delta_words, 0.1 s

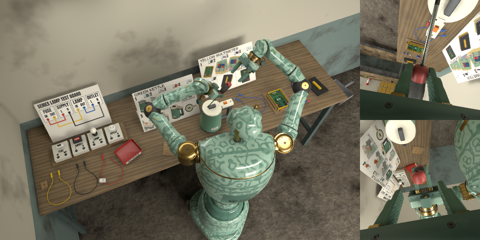R 274 1346 1102, -61 72 -32, 47 0 -88, 62. L 185 1450 1056, 60 75 30, -46 1 89, 26. Base. Camera 1862, -3 85 52, 100 3 0

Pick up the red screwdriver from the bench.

R right 0 tipaway 0 L right 0 close 25 B498493525
